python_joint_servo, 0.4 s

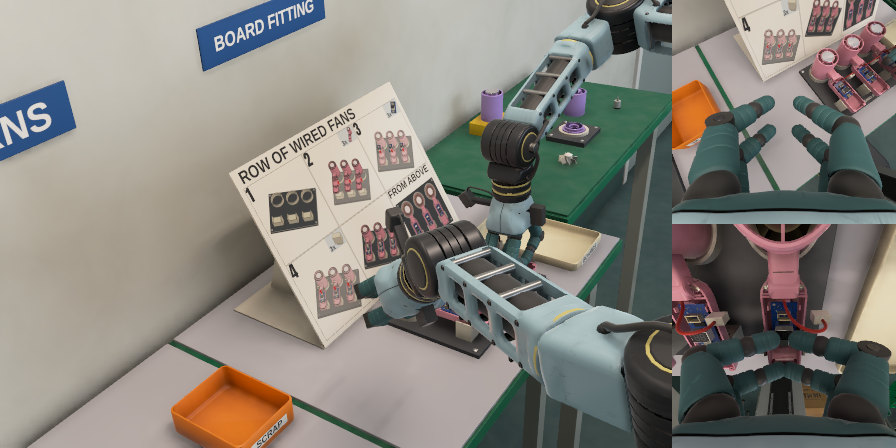R joints 92 27 -115 105 -90 67 -7, 394 -67 35, -7 0 -100, -11 -99 0, 6, tips 19 -11 106, 19 12 106, -19 5 107, -19 -6 108. L joints 101 95 -113 132 -96 37 -94, 448 254 164, 54 -45 -71, -64 -77 0, 18, tips 19 17 131, 19 -17 131, -19 -17 131, -19 17 131. Torso joints 693. Base. Camera 62 960 752, 47 -72 -50, -86 -51 -8
right.servo_j([1.604, 0.466, -2.001, 1.824, -1.573, 1.171, -0.123])
right.gripper.move(0.006)
right.move_thumb(0.019, -0.011, 0.106)
right.move_index(0.019, 0.012, 0.106)
right.move_middle(-0.019, 0.005, 0.107)
right.move_ring(-0.019, -0.006, 0.108)
left.servo_j([1.757, 1.657, -1.972, 2.295, -1.684, 0.640, -1.633])
left.gripper.move(0.018)
left.move_thumb(0.019, 0.017, 0.131)
left.move_index(0.019, -0.017, 0.131)
left.move_middle(-0.019, -0.017, 0.131)
left.move_ring(-0.019, 0.017, 0.131)
torso.move(0.693)
base.move(0.000, 0.000, 0.000)

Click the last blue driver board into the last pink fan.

right.servo_j([1.609, 0.474, -1.990, 1.824, -1.543, 1.189, -0.141])
right.gripper.move(0.000)
right.move_thumb(0.019, -0.006, 0.105)
right.move_index(0.019, 0.001, 0.102)
right.move_middle(-0.019, -0.001, 0.102)
right.move_ring(-0.019, 0.001, 0.103)
left.servo_j([1.760, 1.660, -1.969, 2.299, -1.682, 0.645, -1.632])
left.move_index(0.019, -0.018, 0.130)
torso.move(0.692)
